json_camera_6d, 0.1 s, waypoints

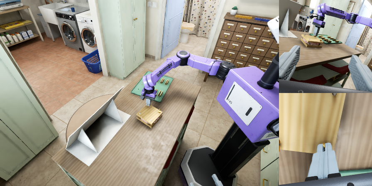R 65 77 1094, 1 74 67, -93 -24 28, 2. L 269 373 637, -27 -69 67, 95 -28 10, 94. Base. Camera 868, -1 -74 -67
{"right": {"position": [0.065, 0.077, 1.094], "rotation": [-0.365, 0.624, -0.691, -0.931, -0.236, 0.278], "gripper": 0.002}, "left": {"position": [0.269, 0.373, 0.637], "rotation": [-0.114, -0.668, -0.735, 0.955, -0.278, 0.104], "gripper": 0.094}, "base": [0.000, 0.000, 0.000]}

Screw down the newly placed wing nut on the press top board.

{"right": {"position": [0.065, 0.077, 1.094], "rotation": [-0.782, 0.420, -0.462, -0.624, -0.518, 0.586], "gripper": 0.000}, "left": {"position": [0.269, 0.373, 0.637], "rotation": [-0.116, -0.669, -0.734, 0.953, -0.283, 0.108], "gripper": 0.094}, "base": [0.000, 0.000, 0.000]}
